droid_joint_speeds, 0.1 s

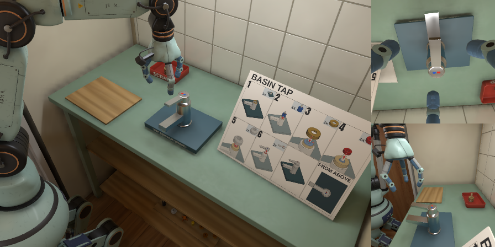R joints 35 7 80 7 84 -90, 390 -244 268, 1 0 -100, 57 82 0, 84, tips 0 -50 147, 43 25 147, -43 25 147. Torso joints 143. Base. Camera -186 -751 823, 58 43 -69, 60 -80 0

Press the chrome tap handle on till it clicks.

[0.03, -0.01, 0.00, 0.01, 0.02, -0.03, 0.40, 0.000, 0.000, 0.000, 0.000, 0.000, 0.000, 0.000, 0.000, 0.000, 0.000, 0.000, 0.000, 0.00]
